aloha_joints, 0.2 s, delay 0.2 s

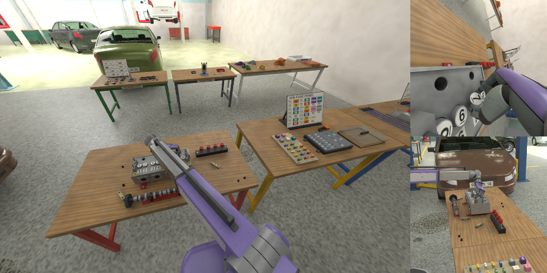R joints -26 83 273 -40 -103 74, 711 191 134, -40 -23 -89, 51 -86 0, 8, tips 15 27 121, 17 66 123, 6 34 84, -8 30 75, -18 31 67. Torso joints 697. Base. Camera 38 151 905, 72 -18 -67, -25 -97 0
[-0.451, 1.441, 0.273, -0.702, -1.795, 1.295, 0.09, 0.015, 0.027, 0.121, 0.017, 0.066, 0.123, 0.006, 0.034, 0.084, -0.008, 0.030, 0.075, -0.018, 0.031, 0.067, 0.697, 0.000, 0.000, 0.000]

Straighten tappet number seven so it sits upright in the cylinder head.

[-0.451, 1.444, 0.272, -0.701, -1.797, 1.293, 0.00, 0.019, 0.059, 0.108, 0.022, 0.032, 0.110, 0.007, 0.032, 0.077, -0.008, 0.029, 0.069, -0.016, 0.030, 0.060, 0.697, 0.000, 0.000, 0.000]
